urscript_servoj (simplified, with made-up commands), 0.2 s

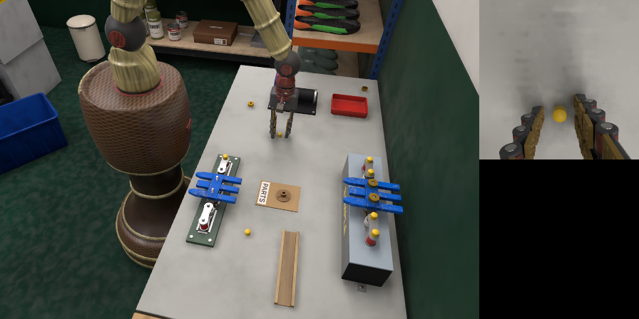R joints 4 19 41 90 0 30 -90, 564 -36 824, 0 0 -100, -100 6 0, 36. Torso joints 222. Base. Camera 562 -970 1623, -11 69 -72, 99 16 0
servoj([0.0693, 0.3292, 0.7173, 1.5710, 0.0023, 0.5160, -1.5770])
rq_move(185)
set_torso([0.222])
set_base([0.000, 0.000, 0.0000])

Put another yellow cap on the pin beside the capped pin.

servoj([0.0695, 0.3315, 0.7169, 1.5693, 0.0009, 0.5173, -1.5759])
rq_move(255)
set_base([0.000, 0.000, 0.0001])
